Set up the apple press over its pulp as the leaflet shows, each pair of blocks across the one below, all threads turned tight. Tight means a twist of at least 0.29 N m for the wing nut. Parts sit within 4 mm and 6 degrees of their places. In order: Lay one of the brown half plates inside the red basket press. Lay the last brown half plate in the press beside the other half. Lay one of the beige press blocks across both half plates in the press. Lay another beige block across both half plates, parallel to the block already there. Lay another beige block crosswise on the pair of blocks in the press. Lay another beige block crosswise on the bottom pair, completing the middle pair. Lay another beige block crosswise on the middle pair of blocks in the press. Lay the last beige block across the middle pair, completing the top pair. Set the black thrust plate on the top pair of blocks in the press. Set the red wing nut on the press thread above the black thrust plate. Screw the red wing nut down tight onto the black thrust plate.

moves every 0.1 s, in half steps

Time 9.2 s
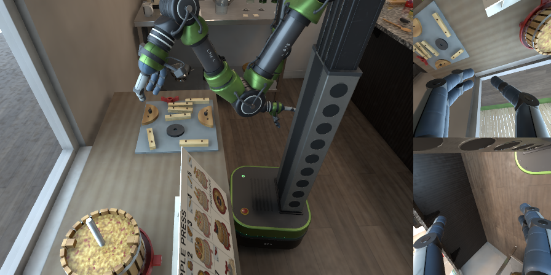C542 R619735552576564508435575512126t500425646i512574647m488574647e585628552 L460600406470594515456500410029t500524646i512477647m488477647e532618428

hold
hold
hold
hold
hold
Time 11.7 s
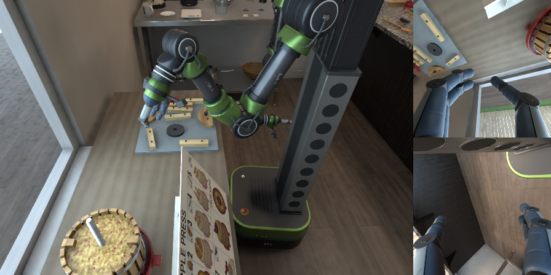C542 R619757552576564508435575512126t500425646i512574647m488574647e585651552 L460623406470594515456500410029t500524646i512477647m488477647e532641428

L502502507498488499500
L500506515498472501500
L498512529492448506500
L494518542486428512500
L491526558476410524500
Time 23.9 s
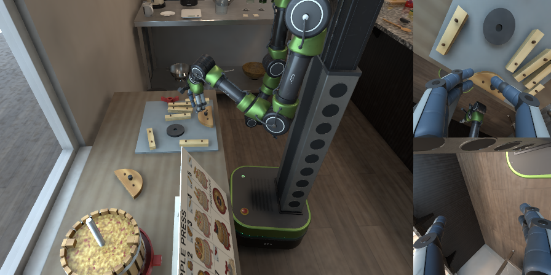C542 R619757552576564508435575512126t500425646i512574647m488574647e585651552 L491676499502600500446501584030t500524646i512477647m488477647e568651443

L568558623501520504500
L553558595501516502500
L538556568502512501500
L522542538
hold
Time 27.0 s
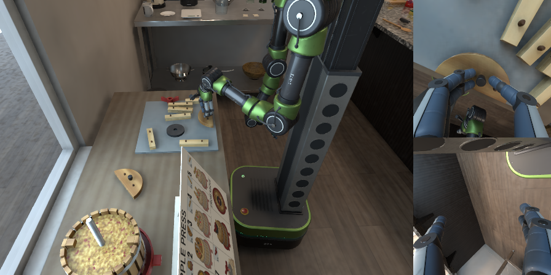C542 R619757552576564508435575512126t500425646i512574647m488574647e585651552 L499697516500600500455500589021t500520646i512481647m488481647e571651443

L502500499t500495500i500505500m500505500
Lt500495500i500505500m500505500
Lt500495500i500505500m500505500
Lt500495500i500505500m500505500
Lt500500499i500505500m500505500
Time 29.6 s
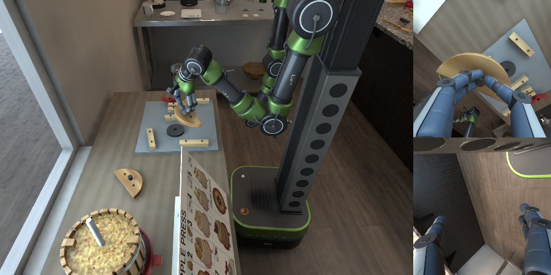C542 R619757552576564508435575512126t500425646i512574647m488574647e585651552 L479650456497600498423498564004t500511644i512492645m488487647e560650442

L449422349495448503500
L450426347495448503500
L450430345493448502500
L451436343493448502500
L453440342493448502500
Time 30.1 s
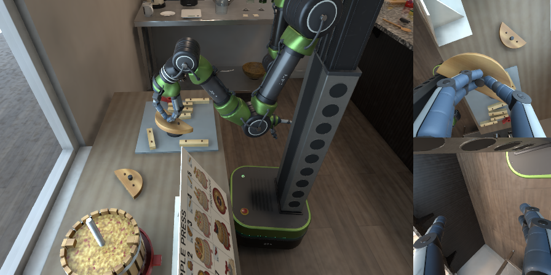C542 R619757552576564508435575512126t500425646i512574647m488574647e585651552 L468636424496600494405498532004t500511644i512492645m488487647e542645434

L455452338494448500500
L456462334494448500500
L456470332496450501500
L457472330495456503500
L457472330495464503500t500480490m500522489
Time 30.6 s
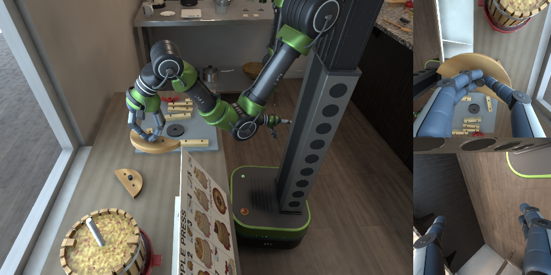C542 R619757552576564508435575512126t500425646i512574647m488574647e585651552 L458628390499600491400499497004t500511644i512492645m488487647e528637420

L459470331496472501500
L461470332496480501500
L463470330496484501500
L463472330498488501500
L463476330498490501500
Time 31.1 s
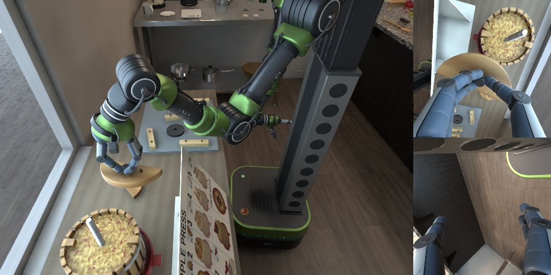C542 R619757552576564508435575512126t500425646i512574647m488574647e585651552 L450623355501599489402499481004t500511644i512492645m488487647e519624402

L461484330
L461496332498494501500
L459516344
L460538363498494501500
L463564401497490503500
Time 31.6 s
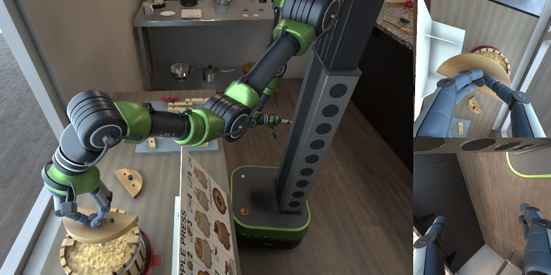C542 R619757552576564508435575512126t500425646i512574647m488574647e585651552 L442623323502599489403500477004t500511644i512492645m488487647e514604385

L466584446495480503500
L474596490493474502500
L479598523494468500500
L485588537496472501500
L489570543496478501500
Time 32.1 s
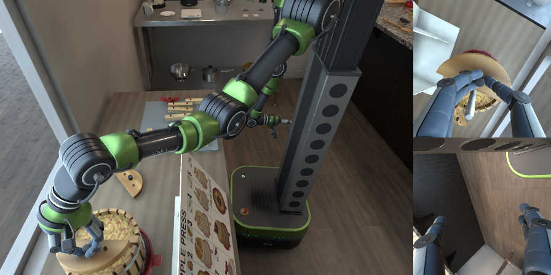C542 R619757552576564508435575512126t500425646i512574647m488574647e585651552 L435643316504599488408499460004t500511644i512492645m488487647e512605387

L497544532
hold
hold
hold
hold
Lm500523488
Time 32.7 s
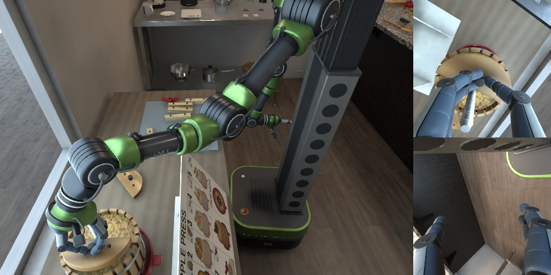C542 R619757552576564508435575512126t500425646i512574647m488574647e585651552 L434649320504599486410498455004t500511644i512492645m488487647e513609390

hold
L503496503
L505496506
hold
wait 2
L501496504501500498500
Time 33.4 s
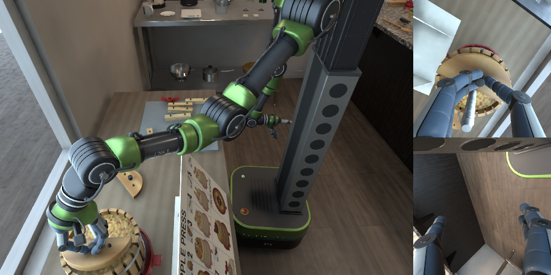C542 R619757552576564508435575512126t500425646i512574647m488574647e585651552 L435649320504599486410498455004t500511644i512493645m488487647e513610391

L498500501501502490500
L494502500501506484500
L496504501500506485500
L498504501
L501504502
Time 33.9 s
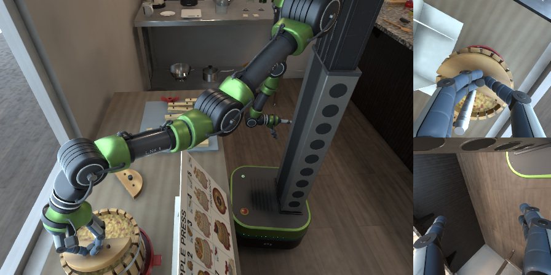C542 R619757552576564508435575512126t500425646i512574647m488574647e585651552 L433650320512598487409505458004t500511644i512493645m488487647e510604389

L501504502
L501502502
L499502504499500502500
L501502504498500506500t500481491i500512495
L503502505500502508500
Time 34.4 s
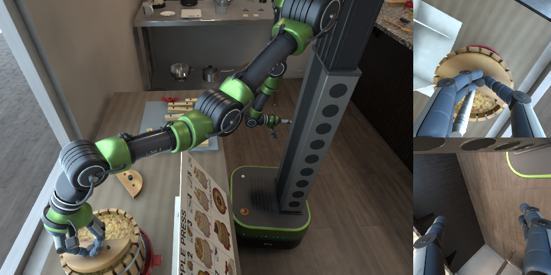C542 R619757552576564508435575512126t500425646i512574647m488574647e585651552 L433651320511598486409504458004t500511644i512493645m488487647e510605390

L507502504
L507500504505502506500
L505504504506500502500
L503506503508500500500
L502510501513500500500
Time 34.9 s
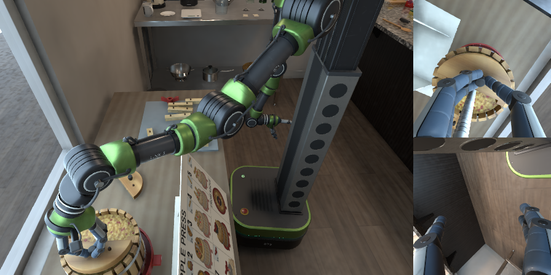C542 R619757552576564508435575512126t500425646i512574647m488574647e585651552 L434653320508599489409503459004t500511645i512493646m488487647e511606389

L502510499516500501500
L502510499518500501500
L503510497518500501500
L502510499516500501500
L504510499514500502500
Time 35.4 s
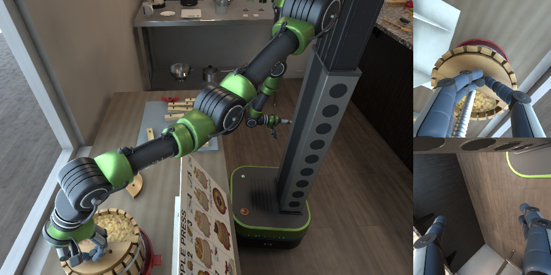C542 R619757552576564508435575512126t500425646i512574647m488574647e585651552 L434656319507600502409507459004t500511645i512493646m488487647e510598384

L506508500510500501500
L504508501
L503506503
hold
hold
hold
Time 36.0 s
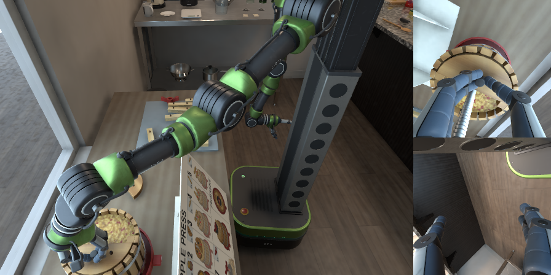C542 R619757552576564508435575512126t500425646i512574647m488574647e585651552 L434657319507600505409508460004t500511644i512492646m488487647e509594382

L503504503t500490496i500506498m500513495
L503502503t500501500i500501500m500501500
Lt500502500i500499500m500499500
L503496503t500503500i500497500m500498500
L505478504t500504500i500496499m500497499
L507452506t500509500i500488500m500493499
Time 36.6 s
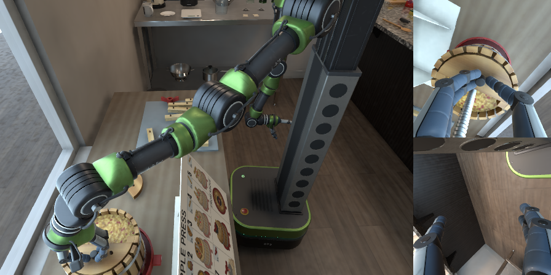C542 R619757552576564508435575512126t500425646i512574647m488574647e585651552 L434656319507600505409509460012t500515645i512489646m488484647e510594382

L509418513499508502500t500510501i500486500m500492499
L514392523499520502500t500506501i500490501m500495500
L518384539499538502500i500496501
L517388553499554504500
L513416575499570504500
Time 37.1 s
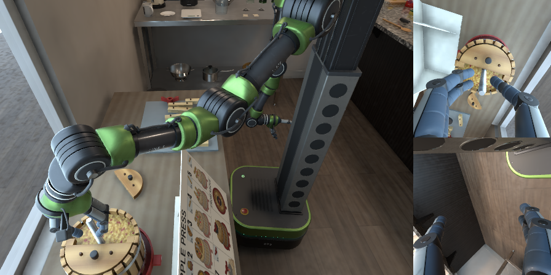C542 R619757552576564508435575512126t500425646i512574647m488574647e585651552 L436635326506600502402506481028t500523645i512478647m488478647e511600384

L507450594498582506500
L496498610500588506500
L486538617502588507500
L478570616503582505500
L474584609503574505500
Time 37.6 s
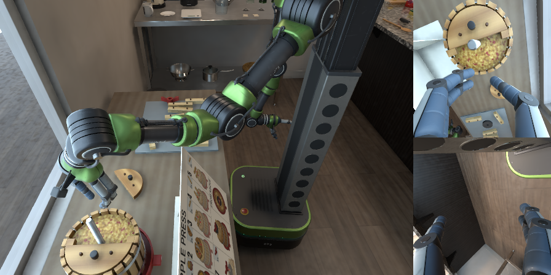C542 R619757552576564508435575512126t500425646i512574647m488574647e585651552 L434638348502600499409502540028t500523645i512478647m488478647e513609391

L476582589503558503500
L480568567503542503500
L488542540501524502500
L496520520501512502500
hold
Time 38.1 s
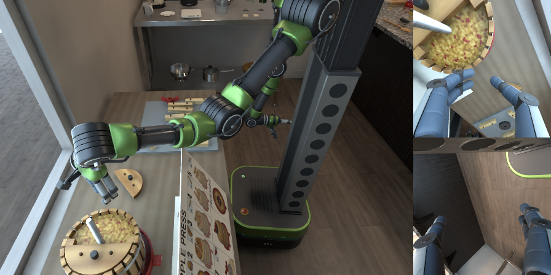C542 R619757552576564508435575512126t500425646i512574647m488574647e585651552 L430650358500600500421500562028t500523645i512478647m488478647e512614397

hold
hold
B500499500
B501491500
L501496502 B503476500
B504461500
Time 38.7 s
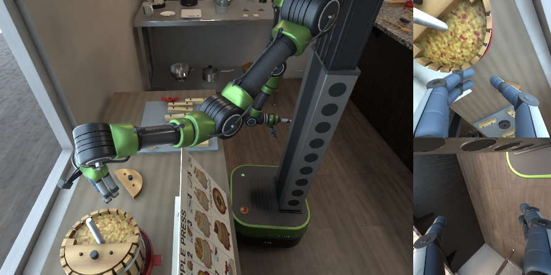C542 R619757555576564508435575512126t500425646i512574647m488574647e585651556 L430651361500600501421499562028t500523645i512478647m488478647e512614401

L502490515498500499500 B505451500
B506448500
L503496503 B505453500
B504466500
B502483500
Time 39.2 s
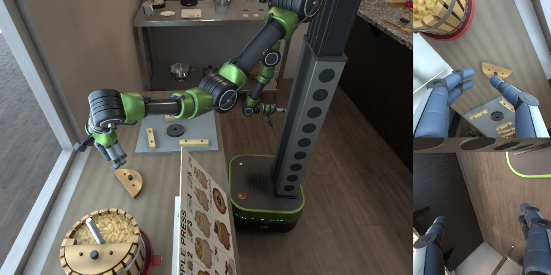C542 R618758580576564507435575511126t500425646i512574647m488574647e584651580 L429649388500600500421500562028t500523645i512478647m488478647e511614426

hold
hold
hold
hold
hold
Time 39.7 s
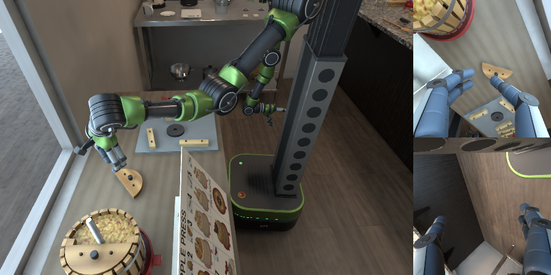C542 R618757581576564508435575512126t500425646i512574647m488574647e584651581 L429650387500600501421500562028t500523645i512478647m488478647e511614426

hold
hold
hold
hold
hold
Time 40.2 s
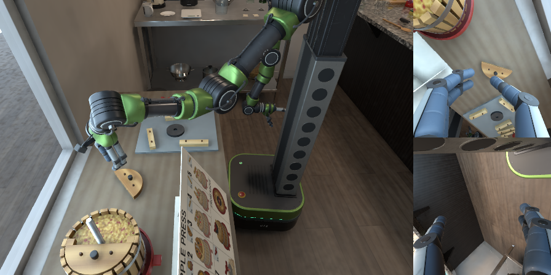C542 R618757582576564508435575512126t500425646i512574647m488574647e584651581 L429650388500600500421500562028t500523645i512478647m488478647e511614426

hold
hold
L501514519t500501500i500499500
L499534537
L498564564
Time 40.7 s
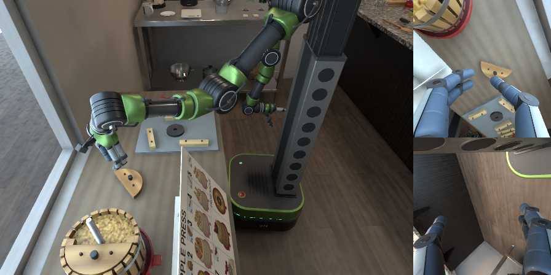C542 R618757581576564508435575512126t500425646i512574647m488574647e584651581 L429652390500600501421500562029t500523645i512478647m488478647e511615428

L494588582
L494610596
L493622600
L494624588
L496620570
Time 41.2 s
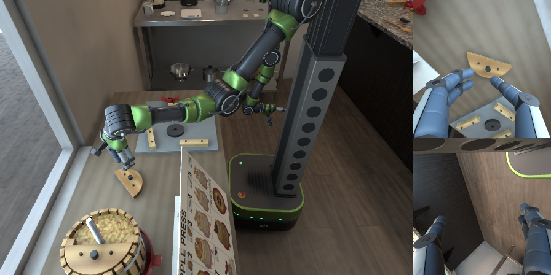C542 R618757582576564508435575512126t500425646i512574647m488574647e584651581 L427672407501600501421500562029t500524645i512477647m488478647e516626439

L498600548
L500576529499500502500
L502544513
hold
L501504502
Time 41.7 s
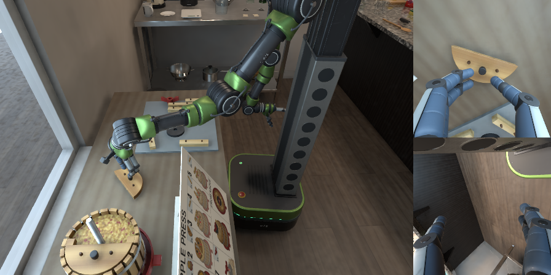C542 R618757582576564508435575512126t500425646i512574647m488574647e584651581 L426690415500600500421500562029t500524645i512477647m488478647e517628443

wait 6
L502498501
hold
hold
L502510501
L502524501
L502536501
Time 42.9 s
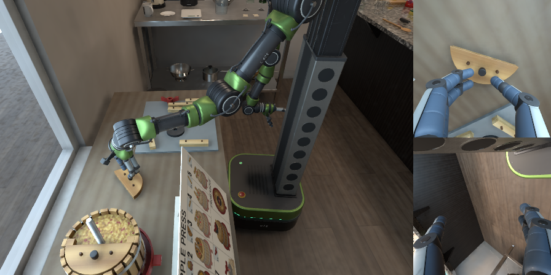C542 R618757582576564508435575512126t500425646i512574647m488574647e584651581 L426692415500600500421500562029t500524645i512477647m488478647e517628443

L502538501
L501538502
L501534502
L501524502
hold
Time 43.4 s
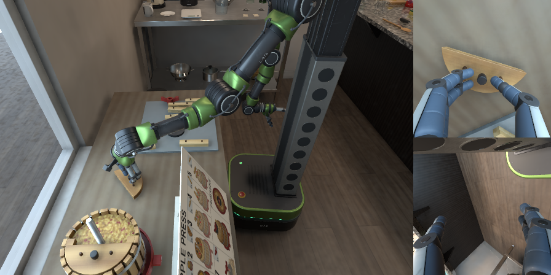C542 R618757582576564508435575512126t500425646i512574647m488574647e584651581 L426699415500600500421500562029t500524645i512477647m488478647e516627442

hold
hold
Lt500496500i500505500m500504500
Lt500495500m500505500
Lt500495500i500506500m500505500
Lt500495500i500506500m500505500
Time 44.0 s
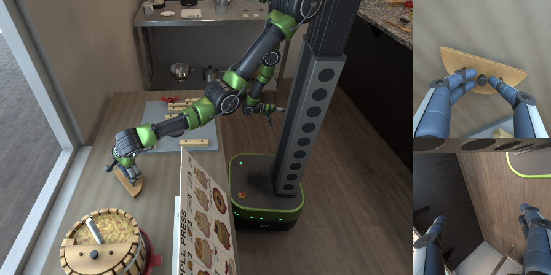C542 R618757582576564508435575512126t500425646i512574647m488574647e584651581 L426700415500600500421500562020t500519645i512482647m488482647e516627442

Lt500495500i500506500m500505500
Lt500495500i500506500m500505500
Lt500499500i500506500m500505500
Lt500501500i500506500m500505500
Lt500498499i500502499m500501499
Lt500489496i500506497m500506497
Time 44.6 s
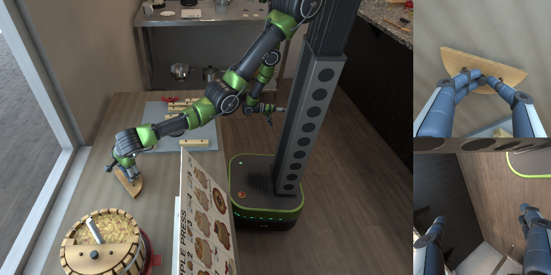C542 R618757582576564508435575512126t500425646i512574647m488574647e584651581 L426700415500600500421500562010t500516646i512490647m488488647e516627442

Lt500480491i500511494m500511495
Lt500476488i500516492m500516493
L502494501m500517492
L504476499498498499500
L504454495t500480490i500516493
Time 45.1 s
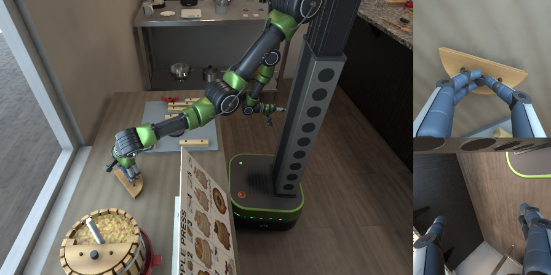C542 R618757582576564508435575512126t500425646i512574647m488574647e584651581 L426700415500600500421500561005t500512644i512490646m488488646e516627442

L504418487498492499500
L505388476501484498500
L510364461504468495500
L512350445504454493500
L513346429507440492500
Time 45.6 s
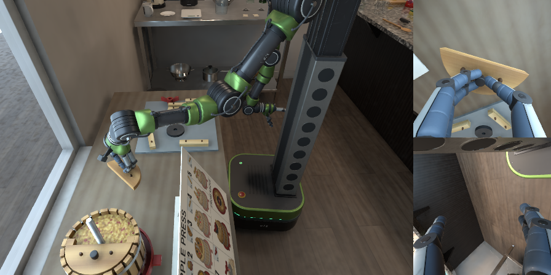C542 R618757582576564508435575512126t500425646i512574647m488574647e584651581 L427677409502600501412501548005t500512644i512491646m488488646e517628441

L511346420509432490500
L514352410511426491500
L515356408511426491500
L515368408511430493500
L513382416510438495500
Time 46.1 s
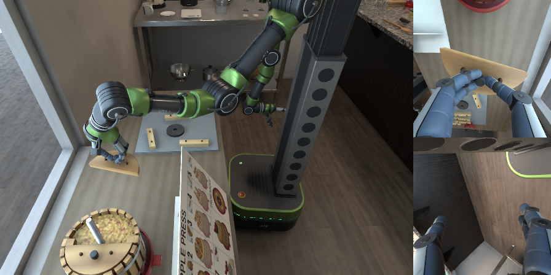C542 R618757581576564508435575512126t500425646i512574647m488574647e584651581 L430647390505599511400506500005t500512644i512491646m488488646e512618430

L512406433507452496500
L511430451505466497500
L506460473502480499500
L503480489
L502492499
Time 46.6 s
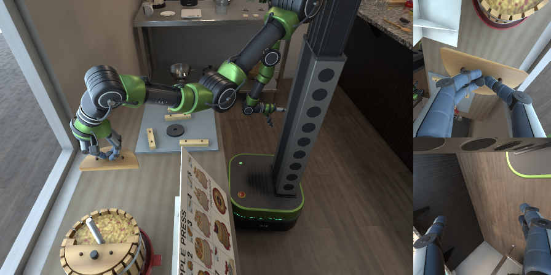C542 R618757581576564508435575512126t500425646i512574647m488574647e584651581 L431634380504599517403508475005t500512644i512491646m488488646e510610424

hold
hold
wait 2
B500501500
B499508500
Lt500481491i500516492m500518492 B497521500
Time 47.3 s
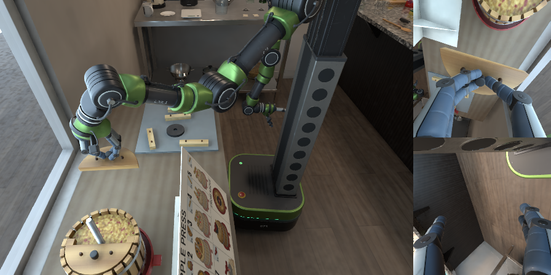C542 R618757581576564508435575512126t500425646i512574647m488574647e584651580 L431633380504599516403508475005t500512644i512491646m488488646e510610422

B496536500
B495545500
B494549500
B494546500
B495538500
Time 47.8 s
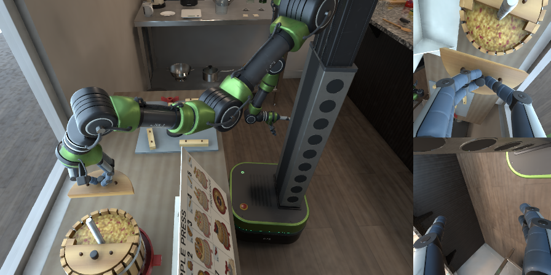C542 R619757557576564508435575512126t500425646i512574647m488574647e585651557 L432634355504599517403508475005t500512644i512491646m488488646e511610400

B497525500
hold
hold
hold
hold
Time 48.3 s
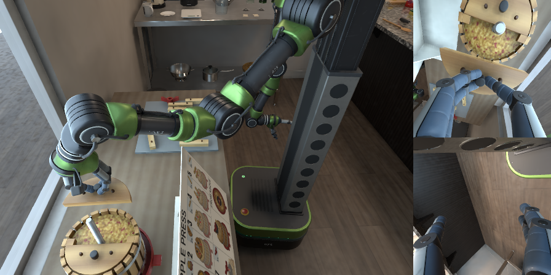C542 R619757552576564508435575511126t500425646i512574647m488574647e585651551 L432633351504599516403508475005t500512644i512491646m488488646e511610394

hold
hold
hold
hold
hold
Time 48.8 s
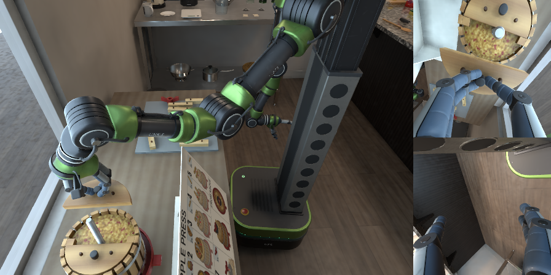C542 R620757551576564508435575512126t500425646i512574647m488574647e586651551 L433634349504599517403508475005t500512644i512491646m488488646e511610393

L502506499
L503518489
L504534478
L504544472
L505552470m500519491
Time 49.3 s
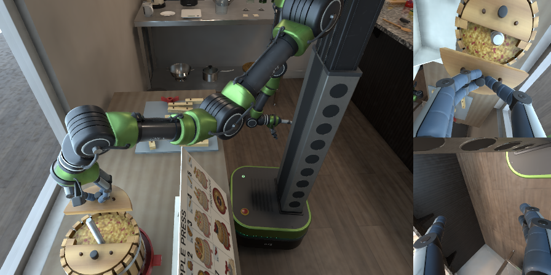C542 R620757551576564508435575512126t500425646i512574647m488574647e586651551 L433639347504599516403508475005t500512644i512491646m488488646e512610393

L504552472
L505544476500502500500
L506534481
L503518489
hold
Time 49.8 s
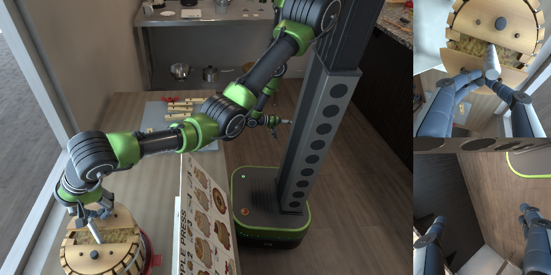C542 R620757551576564508435575512126t500425646i512574647m488574647e586651551 L433648342505598517403509476005t500512644i512491646m488488646e513609391

L502500501
hold
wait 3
L502500499501500504500
L502502494504502507500
L503504490505502510500
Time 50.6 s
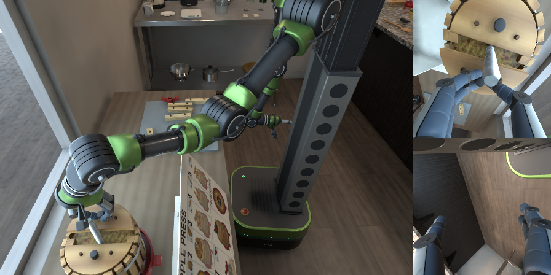C542 R620757551576564508435575512126t500425646i512574647m488574647e585651551 L433649341503599517403507476005t500512644i512491646m488488646e514610390

L503504490506502508500
L502506494
L501506498
L501504502
L503504503
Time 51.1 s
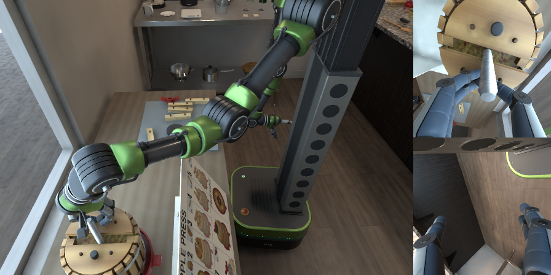C542 R620757551576564508435575512126t500425646i512574647m488574647e585651551 L433651339500598520403504477005t500512644i512491646m488488646e515609389

L506502502t500482491
L506502502499502498500
L504502501500502494500
L501502502498502491500
L499502502
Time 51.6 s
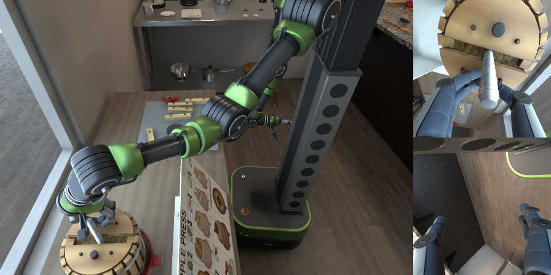C542 R620757551576564508435575512126t500425646i512574647m488574647e585651551 L433652339502598520403507478005t500512644i512491646m488488646e514608389

L500502500495500496500
L500502500492500500500
L501504502489500501500
L503508505485500500500
L502510507482500499500
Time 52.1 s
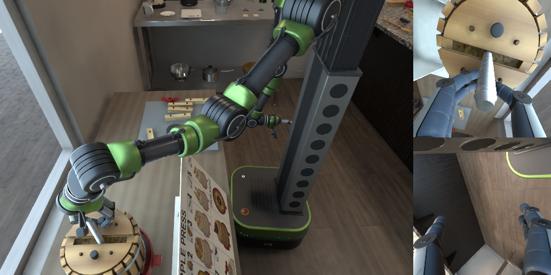C542 R620757551576564508435575512126t500425646i512574647m488574647e586651551 L433654339504599514403507478005t500512644i512491646m488488646e514610391

L502512509482500499500
L502510509482500499500
L503510509485500500500
L504508507487500500500
L504508507
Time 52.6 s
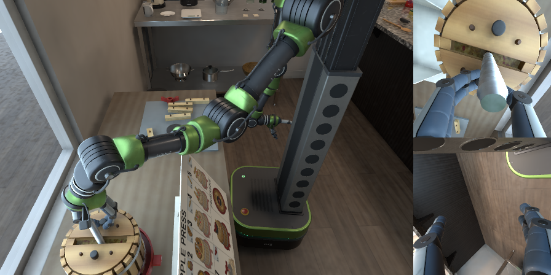C542 R619757551576564508435575512126t500425646i512574647m488574647e586651551 L433656340505600503403505477005t500512644i512491646m488488646e515616395

L503506505
hold
L503504503
hold
Lt500482492m500519490
hold
Lt500483493i500515493m500519491
Lt500492497i500507497m500509496
Lt500500499i500499500m500500501
L501502502t500502500i500498500m500498500
L501500502t500503500i500497500m500497500
